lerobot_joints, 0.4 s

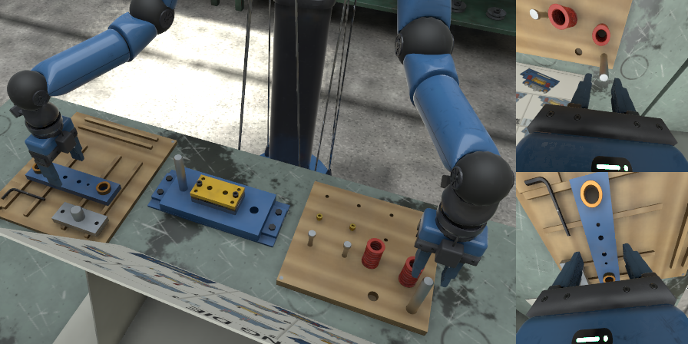R joints 26 25 68 0 -93 -107, 533 -432 60, -1 0 -100, -99 14 1, 73. L joints 13 40 57 2 -91 -21, 669 348 142, 10 -2 -99, 14 99 0, 37. Torso joints 825. Base. Camera 1111 138 842, -64 -14 -75, -22 98 1
{"right_j1.pos": 25.6, "right_j2.pos": 24.6, "right_j3.pos": 68.4, "right_j4.pos": -0.1, "right_j5.pos": -93.3, "right_j6.pos": -107.3, "right_grip.pos": 77, "left_j1.pos": 13.5, "left_j2.pos": 40.0, "left_j3.pos": 56.6, "left_j4.pos": 2.4, "left_j5.pos": -91.1, "left_j6.pos": -21.4, "left_grip.pos": 40, "t1.pos": 824.9, "forward.pos": 0.0, "left.pos": 0.0, "turn_left.pos": 0.0}

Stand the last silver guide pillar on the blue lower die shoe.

{"right_j1.pos": 25.6, "right_j2.pos": 24.6, "right_j3.pos": 68.4, "right_j4.pos": -0.2, "right_j5.pos": -93.4, "right_j6.pos": -107.3, "right_grip.pos": 77, "left_j1.pos": 13.9, "left_j2.pos": 40.6, "left_j3.pos": 55.6, "left_j4.pos": 2.3, "left_j5.pos": -90.6, "left_j6.pos": -21.8, "left_grip.pos": 40, "t1.pos": 824.9, "forward.pos": 0.1, "left.pos": 0.0, "turn_left.pos": 0.0}
